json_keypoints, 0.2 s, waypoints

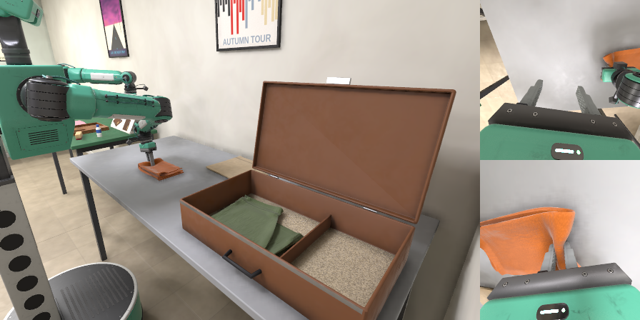R 528 100 821, 0 -22 -97, -1 97 -22, 17. L 573 341 1071, 0 0 -100, -26 -96 0, 70. Base. Camera -84 -1227 1345, 66 66 -35, 71 -71 -1
{"right": {"points": [527.9, 126.3, 937.7, 528.6, 81.7, 824.8, 528.4, 117.4, 816.6]}, "left": {"points": [572.6, 340.7, 1191.0, 561.3, 297.3, 1071.0, 584.9, 383.8, 1070.9]}, "base": [0.0, 0.0, 0.000]}

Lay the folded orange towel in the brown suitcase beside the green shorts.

{"right": {"points": [528.2, 124.3, 934.7, 528.7, 83.4, 821.0, 528.5, 111.4, 814.5]}, "left": {"points": [572.9, 340.9, 1190.9, 561.6, 297.4, 1070.9, 585.1, 383.9, 1070.8]}, "base": [0.0, 0.1, 0.000]}
